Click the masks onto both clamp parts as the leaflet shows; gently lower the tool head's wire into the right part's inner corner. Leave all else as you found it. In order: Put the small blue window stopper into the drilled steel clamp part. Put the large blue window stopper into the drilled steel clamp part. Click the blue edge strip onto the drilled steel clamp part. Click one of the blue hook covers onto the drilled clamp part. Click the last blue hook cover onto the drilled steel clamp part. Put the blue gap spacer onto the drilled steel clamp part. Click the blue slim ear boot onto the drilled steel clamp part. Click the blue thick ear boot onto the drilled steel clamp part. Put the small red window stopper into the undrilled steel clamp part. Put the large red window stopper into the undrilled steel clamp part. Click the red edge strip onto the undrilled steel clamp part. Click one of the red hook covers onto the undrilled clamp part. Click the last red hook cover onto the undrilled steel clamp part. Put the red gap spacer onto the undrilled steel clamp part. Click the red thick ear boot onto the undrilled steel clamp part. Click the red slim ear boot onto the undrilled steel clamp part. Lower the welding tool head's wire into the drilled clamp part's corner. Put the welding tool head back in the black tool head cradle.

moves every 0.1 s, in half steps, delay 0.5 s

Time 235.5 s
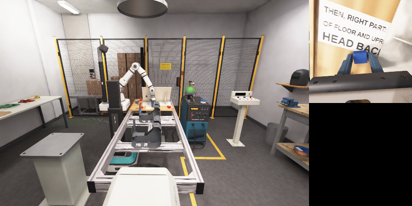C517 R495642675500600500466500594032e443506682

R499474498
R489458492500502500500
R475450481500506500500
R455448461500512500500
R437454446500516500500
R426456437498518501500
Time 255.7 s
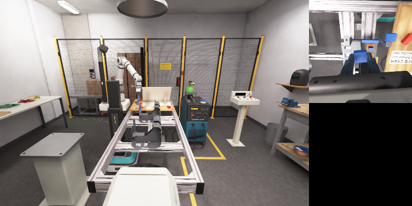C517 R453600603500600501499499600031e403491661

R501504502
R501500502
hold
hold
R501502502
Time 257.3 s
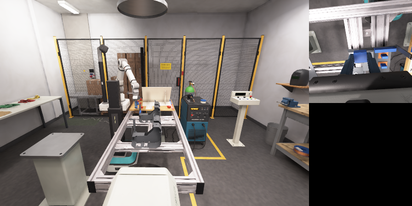C517 R448615595500600500505500600031e407495652

R502512504
R501516502
R501520502
R500522504
R502500499
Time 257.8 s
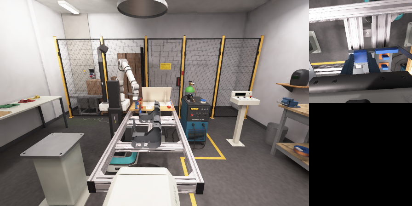C517 R448617594500600500505500600031e408496651

R501500502
hold
hold
hold
hold
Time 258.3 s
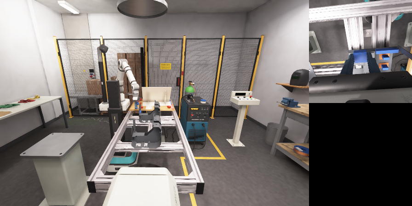C517 R448618594499600500505501600031e408496650

R500498504
R500496504
hold
R500498504
R500500504
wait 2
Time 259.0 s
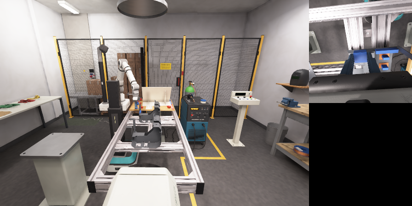C517 R448618594499600500505500600031e408496651

R501498502
hold
hold
hold
R500500500
hold
hold
hold
R501500502500500500513
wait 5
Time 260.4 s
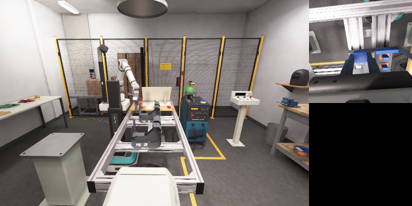C517 R448618594499600500505500600031e408496650

R498486501
R499470503
R500456509499498498500
R500452518500496500533
R497462537500492500500
R496478557500490500500
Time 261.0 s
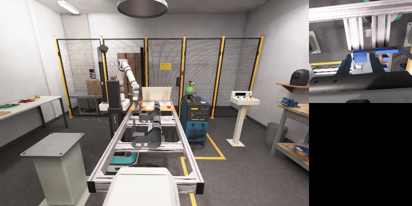C517 R448618595499600500505500600044e408496651

R495488573500490500500
R497488574500490500500
R498490556502492499500
R499492536
R501498515503498501500
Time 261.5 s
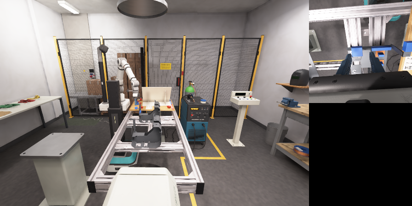C517 R448608600500600500501500600052e403491660

hold
R500500500500500500500
hold
hold
hold
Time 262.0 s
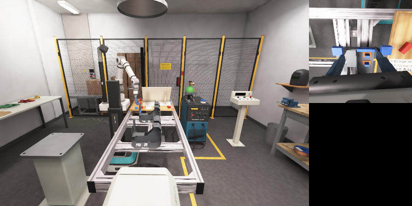C517 R447605614500600500494500600077e399488668

B495500500
B485500500
B475500500
B468500500
B463500499
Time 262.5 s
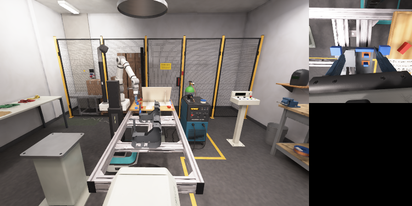C517 R447605614500600500494500600077e399488668

B460500499
B460500499
B463500499
B470500499
B480500499
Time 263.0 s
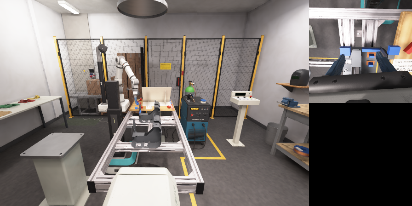C517 R446605603500600500494500600077e398488655

B490500499
hold
hold
hold
R501500511 B500500500
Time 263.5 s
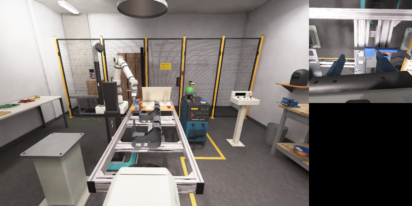C517 R445605585500600500494500600077e397488639

R502498528
R504496556500496500500
R506494579500492500500
R508492596500486500500
R507492605500484500500
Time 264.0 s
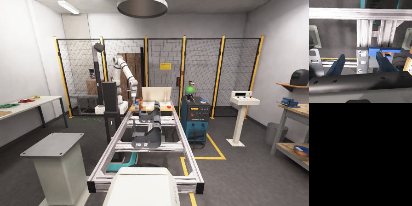C517 R445605584500600500494500600077e397487638

R505494610502482499500
R504494611502482499500
R504492611502482499500
R504492611502482499500
R504492611503482501500
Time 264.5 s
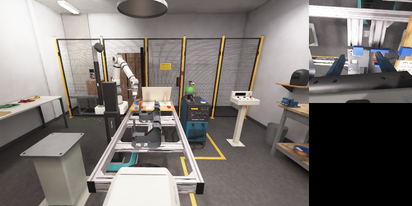C517 R447604602500600499487501599077e392484649

R502494612503480501500
R502494612502480499500
R499494611502482499500
R495496613503482501500
R495500611503482501500
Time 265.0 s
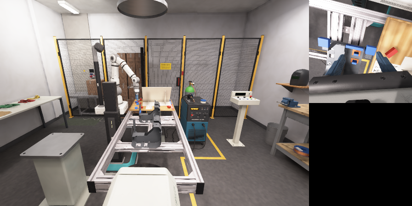C517 R447602630500600499472501596077e381483660

R493502612502482499500
R488506612502482499500
R484510611503482501500
R483516610503482501500
R480524607503482501500
